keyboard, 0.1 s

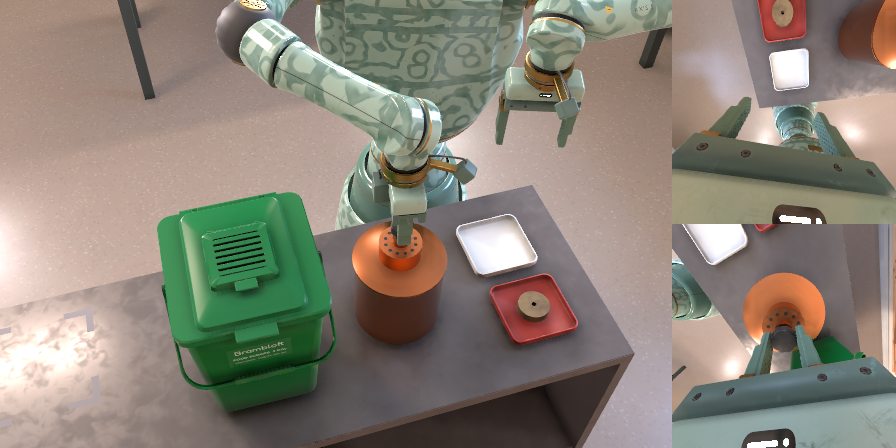R 83 900 733, 2 100 0, 9 0 -100, 32. L 295 859 882, -1 100 -1, -100 -1 8, 88. Base. Camera 1131, -2 77 64, 100 2 0

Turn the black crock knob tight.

R> e2 x10
